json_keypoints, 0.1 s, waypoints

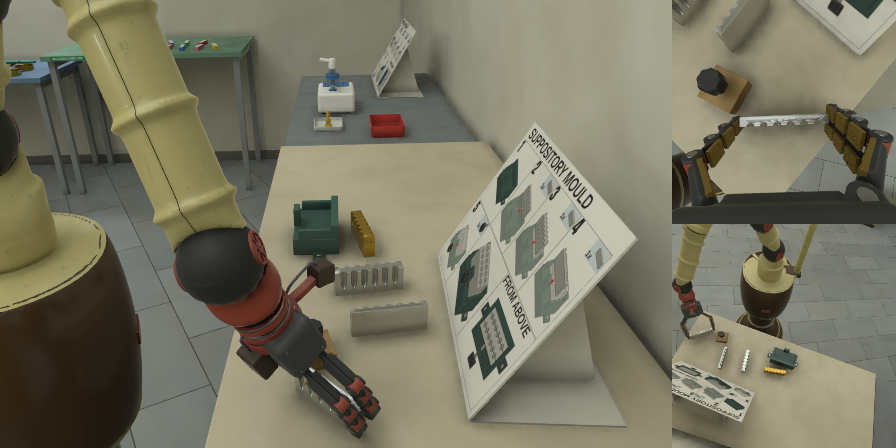R 438 -370 914, 42 19 -89, 42 -91 0, 120. Base. Camera 280 -896 1426, 28 85 -45, 94 -33 -2
{"arm": {"points": [387.7, -393.4, 1020.3, 409.0, -307.1, 913.7, 467.2, -433.9, 913.9]}, "base": [0.0, 0.0, 0.000]}

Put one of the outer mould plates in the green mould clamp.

{"arm": {"points": [387.7, -392.7, 1063.3, 410.8, -311.5, 956.7, 465.2, -427.3, 957.1]}, "base": [-0.1, 0.9, 0.000]}
